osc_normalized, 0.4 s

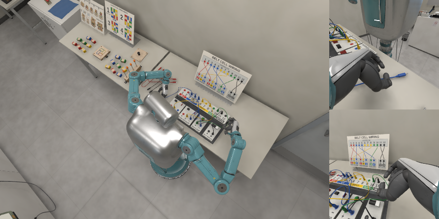R 376 -323 1061, 6 71 -70, 100 -9 0, 9, tips 17 30 106, 18 64 108, 7 44 75. L 318 283 882, -54 36 -76, 45 89 10, 9, tips 18 -30 107, 18 -65 108, 6 -43 74. Base. Camera -136 -397 2387, 23 34 -91, 62 -77 -13

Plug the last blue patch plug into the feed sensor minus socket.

[0.000, 0.000, 0.000, 0.000, 0.000, 0.000, 0.82, 0.000, 0.000, 0.000, 0.000, 0.000, 0.000, 0.000, 0.000, 0.000, -0.123, 0.054, -0.210, -0.034, 0.220, -0.066, 0.81, 0.000, 0.000, 0.000, 0.000, 0.000, 0.000, 0.000, 0.000, 0.000, 0.000, 0.000, 0.000]
